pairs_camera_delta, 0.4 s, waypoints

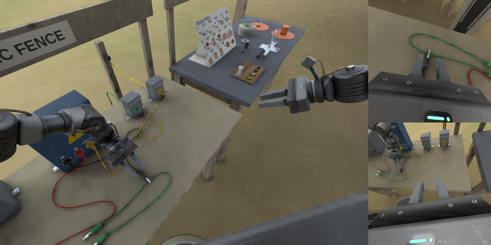R 260 -71 558, -75 11 65, 40 -70 59, 30. L -178 189 667, 63 76 19, -59 62 -52, 30. Base. Camera 681, 0 -64 -77

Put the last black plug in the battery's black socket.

R: position x=+0 y=+0 z=+0 | L: position x=+8 y=+11 z=+18 rotation rx=+0.0 ry=+4.8 rz=+5.7 | base forward=+0 left=+0 turn_left=+0.0
